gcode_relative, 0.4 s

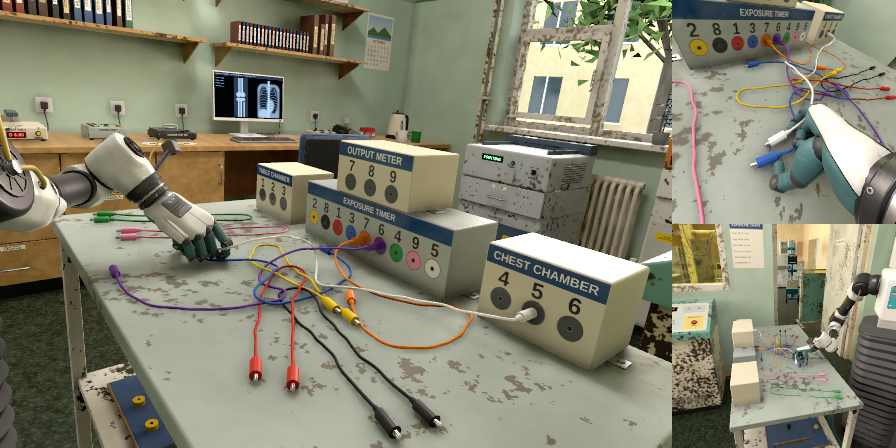R 244 -449 800, 37 -12 -92, -31 -95 0, 33, tips 15 14 109, 16 80 109, 6 43 74, -10 41 66, -21 39 60. Base. Camera -541 -722 1109, 96 5 -27, 7 -99 8

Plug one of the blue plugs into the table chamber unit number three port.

G91 G1 X-18.3 Y-4.8 Z24.6 A0.4 B0.6 C-4.3 S32.7
